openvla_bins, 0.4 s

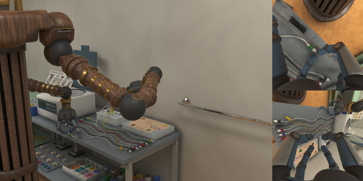R -47 76 1713, -51 57 64, 12 -69 71, 45, tips 0 -32 179, 32 0 179, 0 32 179, -32 0 179. L -456 286 1968, 1 97 24, -70 18 -69, 12, tips 0 16 163, 146 0 157, 0 -16 163, -144 0 159. Base. Camera 755, -1 -97 -24

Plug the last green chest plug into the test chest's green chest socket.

128 128 128 128 128 128 59 128 128 128 128 128 128 128 128 128 128 128 128 129 132 128 128 128 128 15 128 128 128 128 128 128 128 128 128 128 128 128 128 128 128
